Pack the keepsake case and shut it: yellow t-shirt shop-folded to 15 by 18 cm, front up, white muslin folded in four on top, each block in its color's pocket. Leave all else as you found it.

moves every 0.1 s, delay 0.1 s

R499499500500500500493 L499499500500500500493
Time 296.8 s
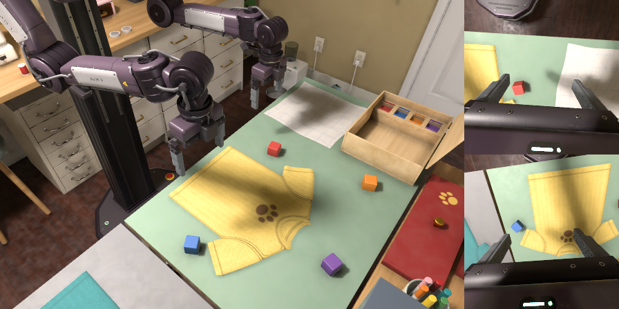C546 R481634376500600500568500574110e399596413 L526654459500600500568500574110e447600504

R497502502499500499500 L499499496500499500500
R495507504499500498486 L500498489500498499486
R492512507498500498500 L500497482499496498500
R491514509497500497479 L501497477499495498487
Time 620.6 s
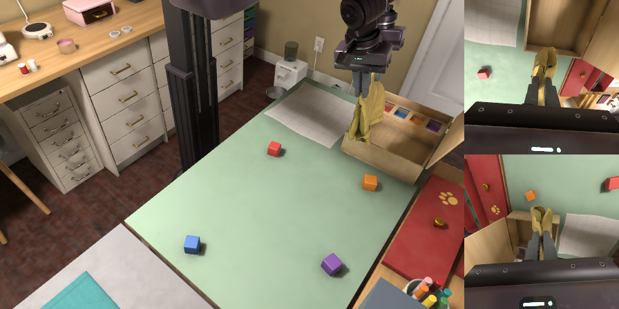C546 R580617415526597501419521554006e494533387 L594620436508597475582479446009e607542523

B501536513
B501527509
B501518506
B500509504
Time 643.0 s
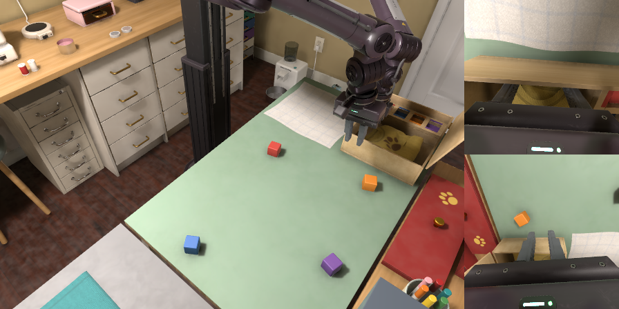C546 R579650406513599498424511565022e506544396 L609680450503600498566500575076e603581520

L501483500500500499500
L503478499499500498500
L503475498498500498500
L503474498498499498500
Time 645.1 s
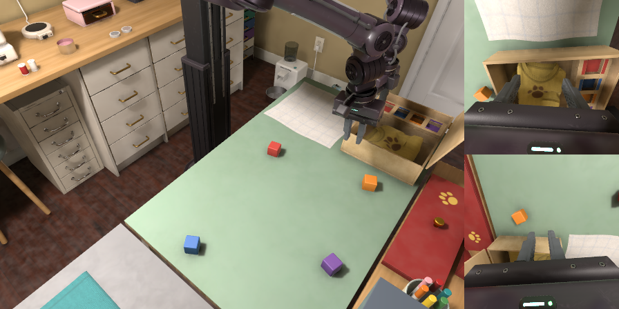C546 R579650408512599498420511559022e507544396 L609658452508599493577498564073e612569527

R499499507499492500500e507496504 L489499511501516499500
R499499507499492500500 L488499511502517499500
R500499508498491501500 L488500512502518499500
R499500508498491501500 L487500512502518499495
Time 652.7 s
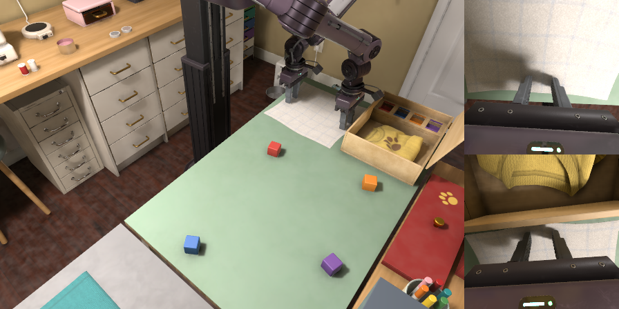C546 R596686464508599493433500426036e538576436 L554686501503600497432500426033e610580535

hold
R499501500500500500503
R499501500500500500495 L499502500500500499493
R498501499500500500490
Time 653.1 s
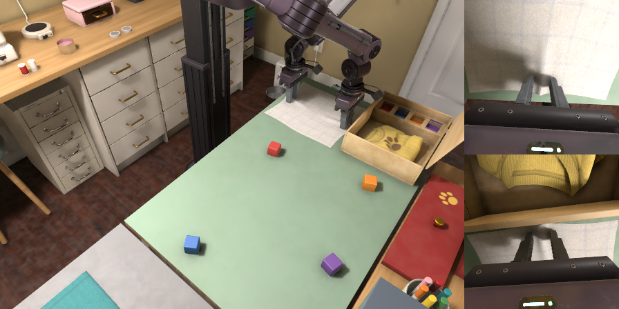C546 R596686464508599493433500426029e538576436 L554686501503600497432500426028e610580536

R498501499500500500490
R499501500500500500490
hold
R498501500500500499504
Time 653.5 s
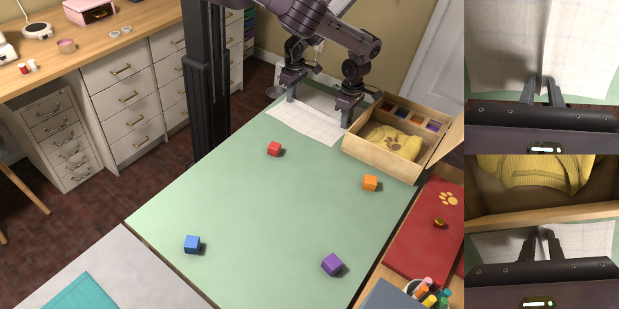C546 R596686464508599493433500426019e538576436 L554686501504600497432500426021e610580535

R498501499500500499496 L499502500500500500494
hold
L499502500500500500494
hold
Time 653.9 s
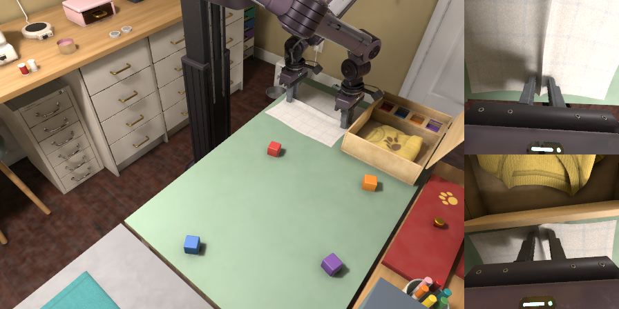C546 R596686464508599493433501426023e538576436 L554686501503600497432500426021e610580535

hold
hold
R499502500500500500493 L500502501500500500494
hold
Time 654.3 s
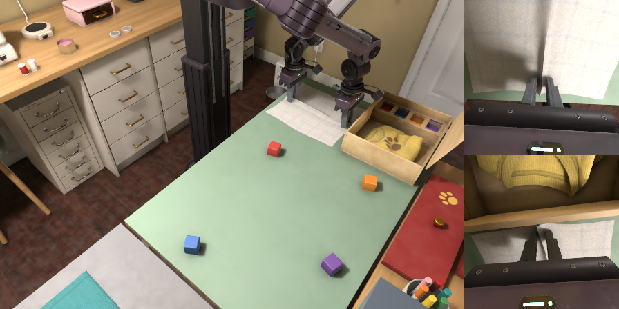C546 R596686464508599493433500426015e538576435 L554686501503600497432500426015e610580535

hold
L500502500500500499500
R498501500500500500495 L499502500500500499495
hold
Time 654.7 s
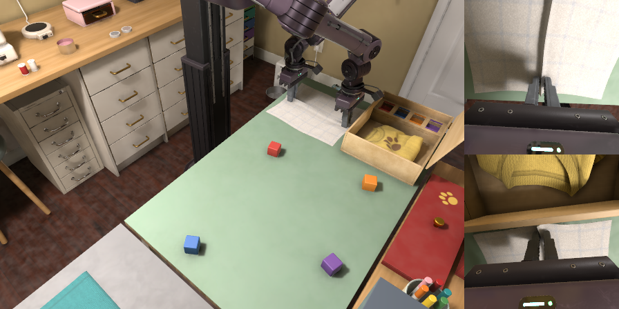C546 R596686464508599493432500426002e538576436 L554686501503600497432500426003e610580535

hold
hold
hold
L499502500500500500490
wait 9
R499500500 L499501501
R499499500 L499499501
R499497500 L499497501
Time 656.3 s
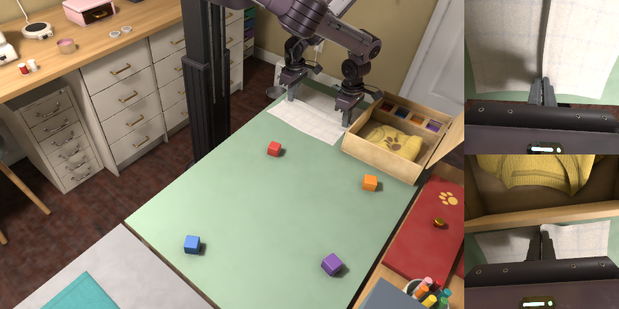C546 R596686464508599493432500426002e538576436 L554686501503600497432500426002e610580535

R499494500 L499495500
R499492499 L499493500
R498491499 L499492500
R498491500 L499491500
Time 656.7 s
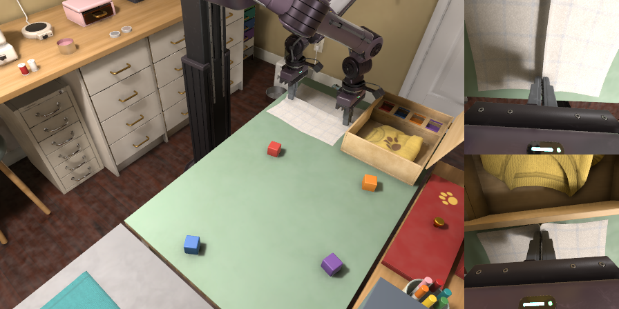C546 R597684464508599493432500426002e538575435 L555684502503600496432500426002e611579536

R499491500 L499490500
R500490501 L499490501
R500489501 L499489501
R499487500 L499487501
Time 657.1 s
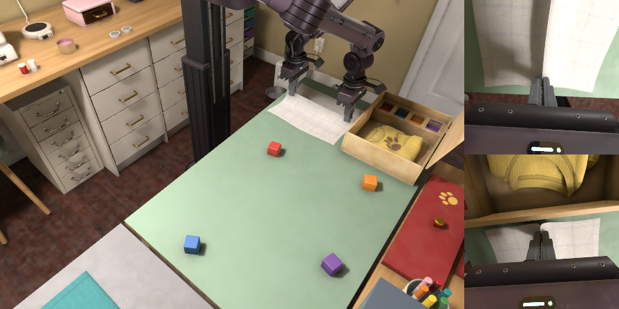C546 R597679464508599493432500426002e538573433 L555680502503600496432500426002e612577536

R499485500 L500486501
R500484501 L499485501
R500483501 L499483501
R500482501 L500483501
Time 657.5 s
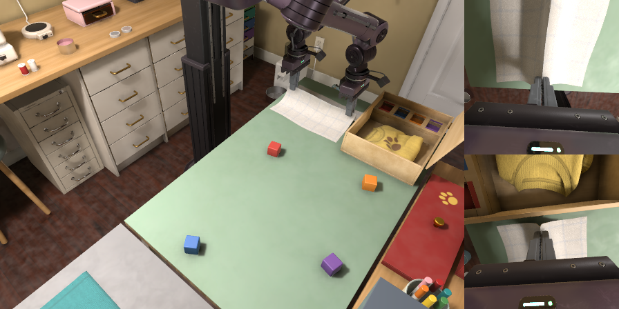C546 R597673464508599493432500426002e538569431 L555673502503600496432500426002e613574537

R500483501 L500483502
R500484501 L500483502
R500483501 L500484502
R500484501 L499486501
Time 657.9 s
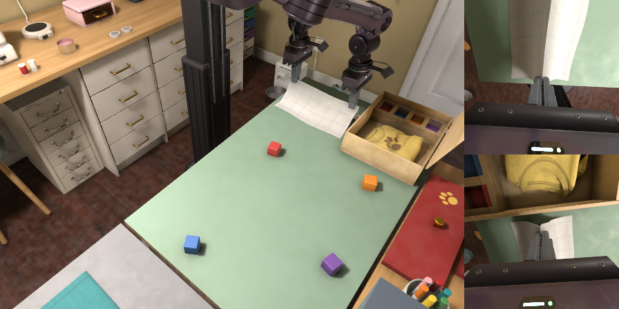C546 R598666465508599493433500426002e539566430 L556666503503600496432500426002e614570537

R499486501 L499486501
R499487501 L499487501
R500487501 L499488501
R500488500 L500488501
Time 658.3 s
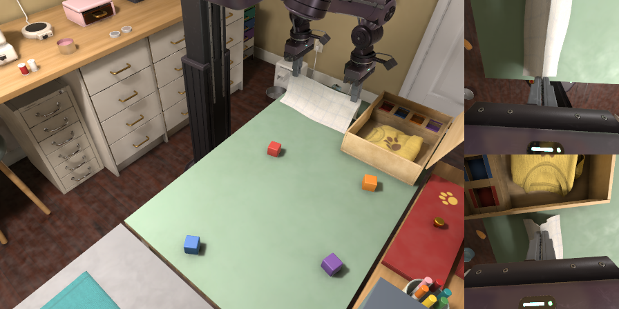C546 R598660465508599493432500426002e539563429 L556660503503600496432500426002e615567537

R500488501 L500488501e502489499
R500488501 L500488501e502487498
R499488501 L499489501e502486497
R499490500 L499490501e501485496
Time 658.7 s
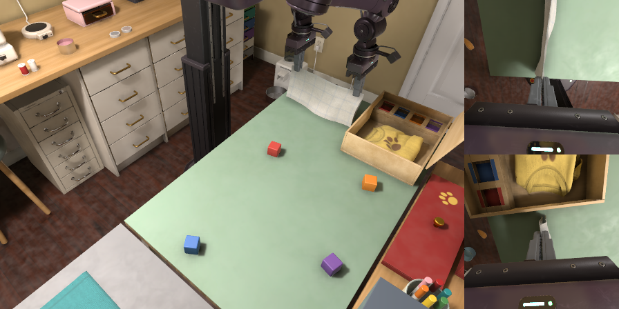C546 R599655466508599493432500426002e539560428 L557655504504600496432500426002e616563537

R499492500 L498492501e501487496
R499494500 L498494500
R499496500 L499496500
R499497500
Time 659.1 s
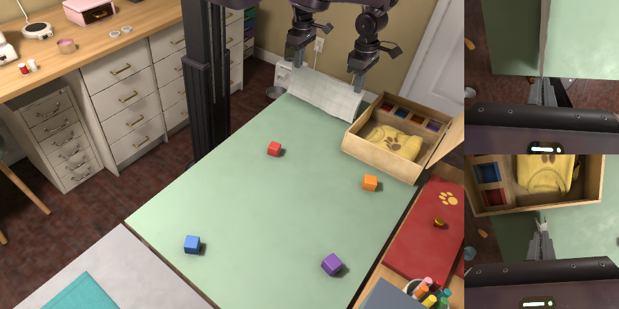C546 R599652466508599493432500426002e539558428 L557652504504600496432500426002e617558535

hold
L498499500
hold
hold
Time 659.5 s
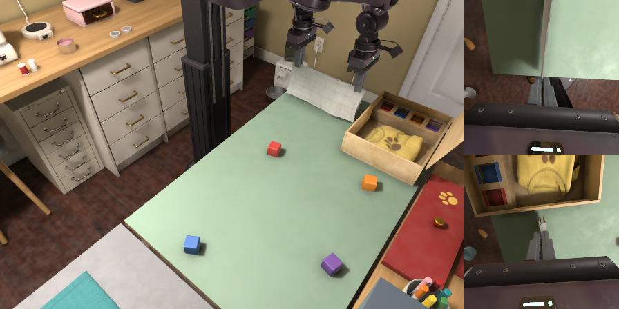C546 R599651466508599493432500426002e539558428 L557652504503600497432500426002e617558535

hold
hold
hold
hold
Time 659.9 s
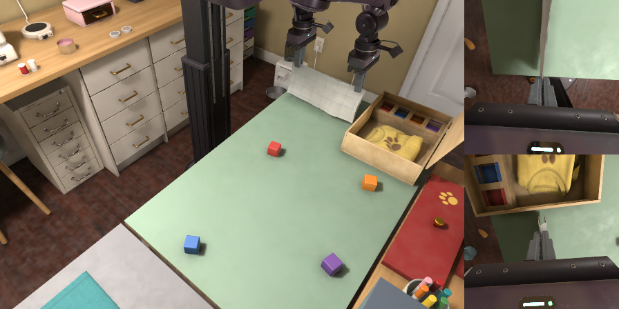C546 R599651466508599493432500426002e539558428 L557652504503600496432500426002e617558535

hold
hold
hold
hold
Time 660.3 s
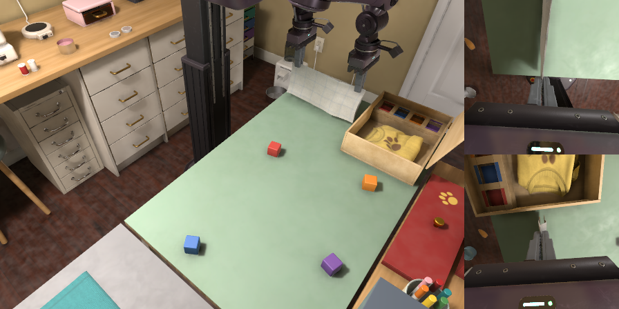C546 R599651466508599493432500426002e539558428 L557652504503600496432500426002e617558535

hold
hold
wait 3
R498501499 L497501499
R497502498 L496502498
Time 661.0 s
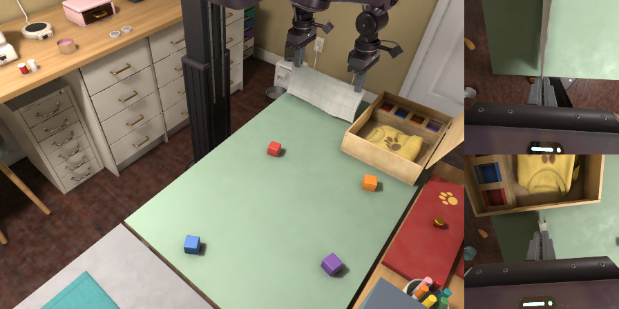C546 R599651466508599493432500426002e539558428 L557652504503600497432500426002e617558535

R496504497500500499500 L496504497501500500500
R495505496 L495505496
R494506495501500499500 L494506495501500500500
R493506494502499498500 L493506495502500499500
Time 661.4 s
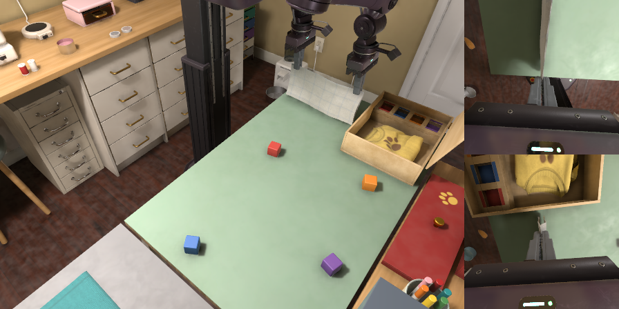C546 R598653465508599493432501426002e538559426 L556653503503600497432500426002e616559532

R492506493 L492506494e495503484
R492506492502500498500 L491506492e494497482
R491506491502500498500 L491507491502499499500e492495476
R490507490502500498500 L490507490e490500477
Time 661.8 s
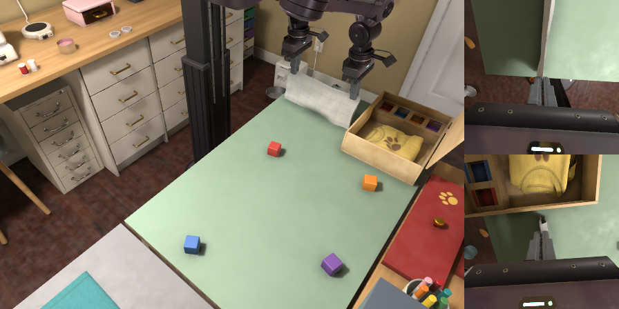C546 R595656462511599496433504426002e535560421 L553656500504600499432502426002e613560525

R489507489502500498500 L489507489502500499500
R489507489502500498500 L489507490502500499500
R490508490503499498500 L489508490502500499500e489501480
R490509491503499497500 L489509491502500499500e486495476
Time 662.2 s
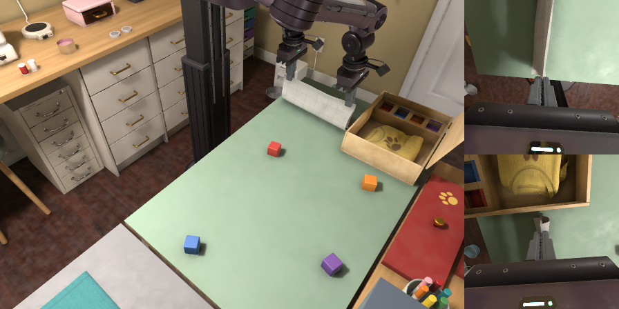C546 R591660457514599499433508426002e529562415 L549660495506600502433506426002e608562515

R490508490502500497500 L490509490502500499500e486498479
R490509489502500498500 L490509490502500499500
R490509490503499498500 L490509491502500499500
R490509491503500497500 L490509491502500499500
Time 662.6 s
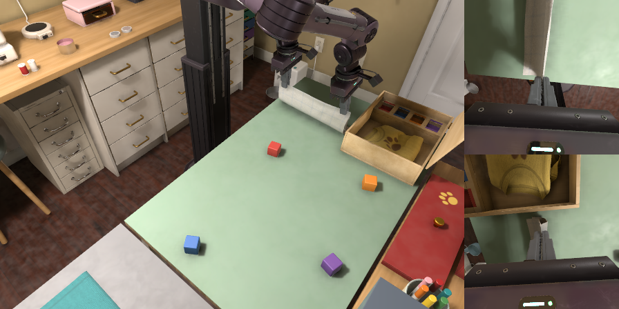C546 R587664453517599503434513426002e523564409 L545664491507600506433509426002e602562506

R491509491502500497500e487501490 L491509491503500499500
R491509492502499498500 L491509492503500499500
R492509492503500498500 L491510492502500499500
R492510492503500497500 L491510492502500498500
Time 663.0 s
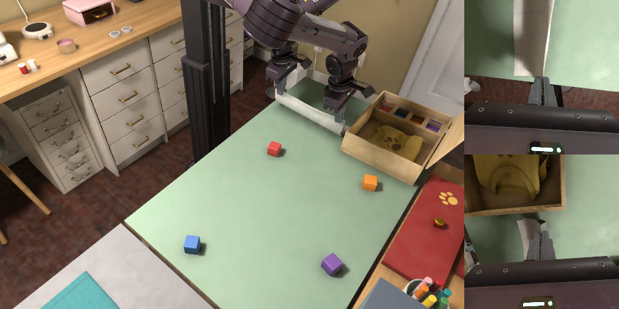C546 R583668449520598507435519426002e517565404 L541669487509599510433513427002e596566500

R492510492503499497500 L492510493
R492510493502499498500 L492510493501500499500
R493510493502500498500 L493510494502500499500
R493510493502500498500 L494510494502500498500
